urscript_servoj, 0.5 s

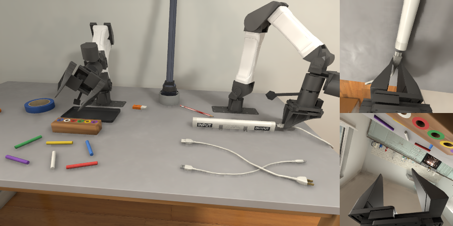R joints 12 -51 170 -18 100 -37, 349 -296 124, 98 3 -19, -14 78 -61, 75. L joints -49 3 125 54 87 40, 232 445 25, 1 -6 -100, -100 1 -1, 16. Camera 960 76 388, -90 -7 -42, -8 100 2
servoj([0.2073, -0.8897, 2.9673, -0.3104, 1.7443, -0.6375]) # right
rq_move(0) # right
servoj([-0.8610, 0.0538, 2.1759, 0.9488, 1.5272, 0.6989]) # left
rq_move(200) # left

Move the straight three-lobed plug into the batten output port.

servoj([-0.8337, 0.0361, 2.2037, 0.9401, 1.5334, 0.7298]) # left
rq_move(234) # left
